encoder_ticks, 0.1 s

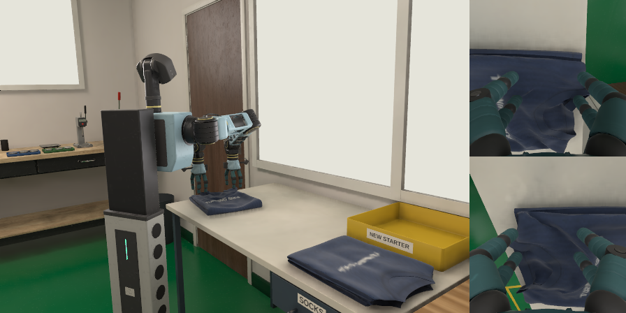R joints 96 17 -122 71 -73 64 -2, 546 -105 69, 0 0 -100, -63 -77 0, 74, tips 19 -45 131, 19 45 131, -19 45 131, -19 -45 131. L joints 93 17 -113 103 -92 68 136, 397 17 69, 0 0 -100, 63 78 0, 75, tips 19 46 131, 19 -45 131, -19 -45 131, -19 45 132. Torso joints 715. Base. Camera -1159 -977 532, 88 44 -16, 45 -89 -3
3145,2244,657,2859,1217,2771,2021,74,19,-45,131,19,45,131,-19,45,131,-19,-45,131,3110,2247,760,3216,999,2819,3596,75,19,46,131,19,-45,131,-19,-45,131,-19,45,132,715,0,0,2048

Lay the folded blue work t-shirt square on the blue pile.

3134,2240,654,2851,1213,2763,2020,75,19,-46,131,19,45,131,-19,46,131,-19,-46,131,3100,2240,754,3203,992,2811,3594,75,19,45,132,19,-45,131,-19,-45,131,-19,46,132,715,0,0,2048
